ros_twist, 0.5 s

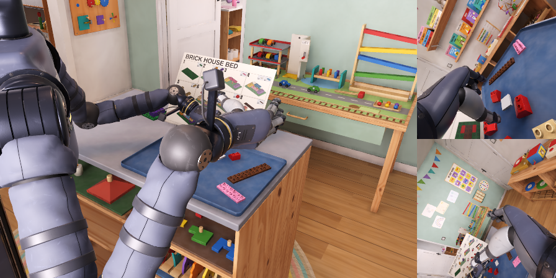R 443 -242 1174, 40 92 3, 90 -39 -19, 96, tips 15 -12 123, 21 106 124, 4 106 125, -13 107 122, -28 104 102. L 587 172 847, 44 -28 -85, -26 87 -42, 58, tips 15 3 124, 15 -95 127, 6 -43 75, -10 -40 66, -21 -39 60. Base. Camera 123 -782 1421, 36 80 -47, 92 -40 2

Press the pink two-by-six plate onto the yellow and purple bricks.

right_twist: {linear: {x: 0.000, y: 0.000, z: 0.000}, angular: {x: 0.00, y: 0.00, z: 0.00}}
right_gripper: {position: 0.096}
right_thumb: {thumb_x: 0.000, thumb_y: 0.000, thumb_z: 0.000}
right_index: {index_x: 0.000, index_y: 0.000, index_z: 0.000}
right_middle: {middle_x: 0.000, middle_y: 0.000, middle_z: 0.000}
right_ring: {ring_x: 0.000, ring_y: 0.000, ring_z: 0.000}
right_little: {little_x: 0.000, little_y: 0.000, little_z: 0.000}
left_twist: {linear: {x: -0.036, y: -0.136, z: 0.013}, angular: {x: 0.12, y: 0.33, z: 0.88}}
left_gripper: {position: 0.031}
left_thumb: {thumb_x: 0.001, thumb_y: -0.021, thumb_z: -0.031}
left_index: {index_x: 0.002, index_y: 0.028, index_z: -0.036}
left_middle: {middle_x: 0.000, middle_y: 0.000, middle_z: 0.000}
left_ring: {ring_x: 0.000, ring_y: 0.000, ring_z: 0.000}
left_little: {little_x: 0.000, little_y: 0.000, little_z: 0.000}
cmd_vel: {linear: {x: 0.000, y: 0.000}, angular: {z: 0.000}}
